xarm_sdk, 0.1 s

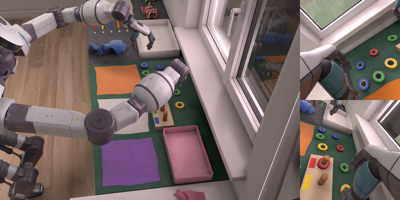R 926 128 115, -1 1 -100, 35 94 0, 62, tips 21 17 153, 30 99 155, 5 99 155. L 768 461 147, -1 0 -100, -99 -12 1, 62, tips 21 -16 153, 30 -99 155, 5 -99 155. Base. Camera 675 -1175 1287, 7 72 -69, 100 -6 4
right.set_servo_cartesian([925.6, 128.4, 114.8, 179.8, -0.6, 159.5])
right.set_gripper_position(443)
right.move_thumb(21.4, 16.6, 153.5)
right.move_index(30.2, 98.9, 154.9)
right.move_middle(5.4, 99.1, 154.6)
left.set_servo_cartesian([767.5, 461.1, 147.2, 179.6, 0.0, -83.3])
left.set_gripper_position(443)
left.move_thumb(21.2, -16.5, 153.1)
left.move_index(29.9, -99.0, 154.8)
left.move_middle(5.3, -98.9, 154.6)
base.move(0.0, 0.0, 0.0)

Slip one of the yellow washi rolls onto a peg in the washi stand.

right.set_servo_cartesian([945.2, 119.6, 85.8, 180.2, -0.3, 163.0])
right.set_gripper_position(445)
right.move_thumb(21.6, 16.3, 153.5)
right.move_index(30.1, 98.5, 154.9)
right.move_middle(5.4, 99.1, 154.5)
left.set_servo_cartesian([767.6, 461.1, 147.0, 179.6, 0.0, -83.3])
left.set_gripper_position(445)
left.move_thumb(21.1, -16.6, 153.1)
left.move_index(29.9, -99.2, 154.8)
